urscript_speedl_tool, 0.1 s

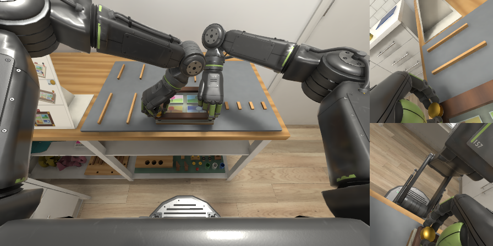R 97 384 328, 1 100 -1, -8 -1 -100, 18, tips 15 31 124, 24 62 126, 6 64 125, -10 42 57, -22 41 52. L -94 384 326, -1 100 -1, 99 1 17, 18, tips 15 -31 124, 24 -64 125, 6 -63 125, -10 -42 56, -22 -42 51. Base. Head 0 54. Camera 456, 0 81 59, 100 0 0

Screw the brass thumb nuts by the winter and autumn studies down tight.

speedl(in_tool([0.008, -0.001, 0.000, 0.00, -0.01, 0.96]), a=5) # right
rq_move(249) # right
set_thumb([0.000, 0.000, 0.000]) # right
set_index([0.000, 0.000, 0.000]) # right
set_middle([0.000, 0.000, 0.000]) # right
set_ring([0.000, 0.000, 0.000]) # right
set_little([0.000, 0.000, 0.000]) # right
speedl(in_tool([0.000, 0.000, 0.000, 0.01, 0.01, 0.96]), a=5) # left
rq_move(247) # left
set_thumb([0.000, 0.000, 0.000]) # left
set_index([0.000, 0.000, 0.000]) # left
set_middle([0.000, 0.000, 0.000]) # left
set_ring([0.000, 0.000, 0.000]) # left
set_little([0.000, 0.000, 0.000]) # left
set_base([0.000, 0.000, 0.00])
set_head([0.00, 0.00])
